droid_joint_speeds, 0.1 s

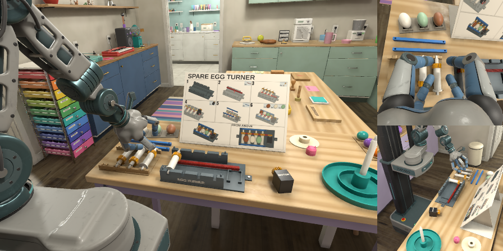R joints -98 105 15 137 1 -12 123, 469 102 101, 63 -10 -77, -53 -78 -34, 48, tips 0 -34 157, 33 0 157, 0 33 158, -34 0 157. Torso joints 581. Base. Camera -148 -249 493, 85 27 -44, 28 -96 -4

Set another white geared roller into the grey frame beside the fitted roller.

[0.31, -0.16, -0.10, -0.29, -0.15, 1.00, -0.09, 0.70, 0.000, 0.000, 0.000, 0.000, 0.000, 0.000, 0.000, 0.000, 0.000, 0.000, 0.000, 0.000, 0.000, 0.000, 0.000, 0.00]
